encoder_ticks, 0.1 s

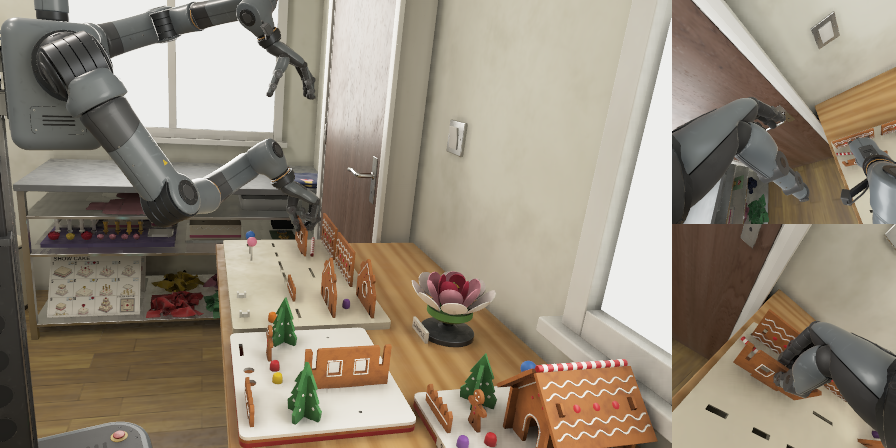R joints 27 14 -41 87 -4 -79 63, 615 -68 85, 0 0 -100, 97 -25 0, 2, tips 17 36 123, 24 54 125, 6 54 124, -13 40 63. L joints 98 54 -70 88 -104 80 -124, 606 36 428, 0 0 -100, -100 0 0, 96, tips 17 13 122, 29 -106 123, 6 -107 125, -18 -107 121. Torso joints 769. Base. Camera 28 -1312 513, 46 84 -29, 88 -46 8
2358,2210,1577,3042,2003,1147,2767,2,17,36,123,24,54,125,6,54,124,-13,40,63,3164,2667,1248,3049,863,2954,641,96,17,13,122,29,-106,123,6,-107,125,-18,-107,121,769,0,0,2048

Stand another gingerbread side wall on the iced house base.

2366,2219,1590,3080,2010,1098,2771,0,18,46,119,23,48,122,6,51,122,-13,40,60,3164,2667,1248,3049,863,2954,641,96,17,13,122,29,-106,123,6,-107,125,-18,-107,121,769,0,0,2048
